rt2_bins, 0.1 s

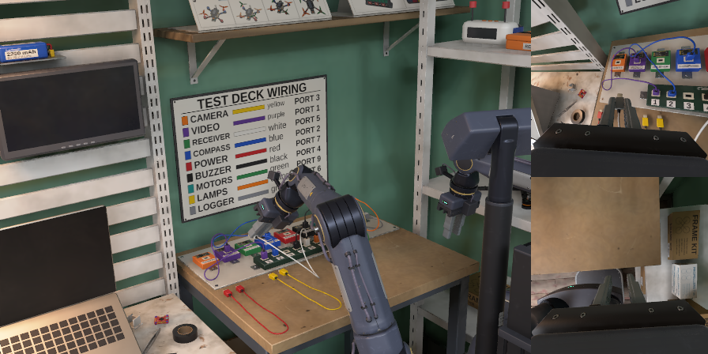R 288 -235 130, 21 0 -98, 0 -100 0, 27. L 587 201 141, 57 36 -74, 10 -92 -38, 15. Base. Camera -767 988 821, 81 -49 -32, -53 -84 -5

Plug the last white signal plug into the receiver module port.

0 128 128 128 128 128 128 192 133 117 143 148 141 96 255 128 128 128
